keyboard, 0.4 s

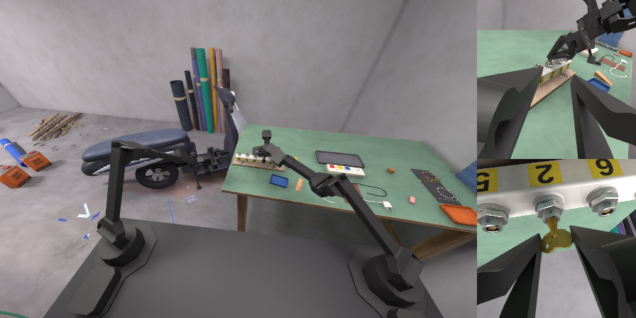R 154 621 751, 0 71 70, -100 1 -1, 26. L -58 567 674, 94 6 34, 34 0 -94, 26. Camera 1514, 0 66 75, 100 0 0

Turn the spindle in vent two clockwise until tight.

R> i1 e1 z13
